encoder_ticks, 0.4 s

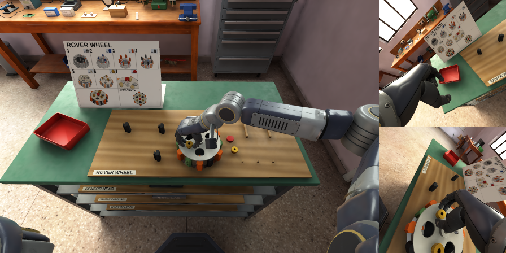R joints 32 78 -100 95 85 -45 -13, 450 4 95, 0 -1 -100, 28 96 -1, 26, tips 16 26 124, 23 67 125, 6 67 124, -10 41 57, -22 40 52. L joints 93 69 -41 99 77 -102 -10, 357 500 303, 0 0 -100, -100 0 0, 25, tips 15 -19 125, 15 -75 126, 6 -44 75, -10 -40 66, -21 -39 59. Torso joints 603. Base. Head 0 52. Camera 108 2 637, 61 0 -79, 0 -100 0
2415,2940,909,3124,3014,1535,1903,26,16,26,124,23,67,125,6,67,124,-10,41,57,-22,40,52,3112,2832,1581,3169,2922,884,1935,25,15,-19,125,15,-75,126,6,-44,75,-10,-40,66,-21,-39,59,603,0,0,2048,2049,2640

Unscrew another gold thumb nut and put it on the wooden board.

2406,2777,993,3244,2522,1313,2502,29,16,25,124,23,68,125,6,68,125,-10,41,63,-22,38,57,3112,2831,1580,3169,2921,885,1934,25,15,-19,125,15,-75,126,6,-44,75,-10,-40,66,-21,-39,59,603,0,0,2048,2050,2639
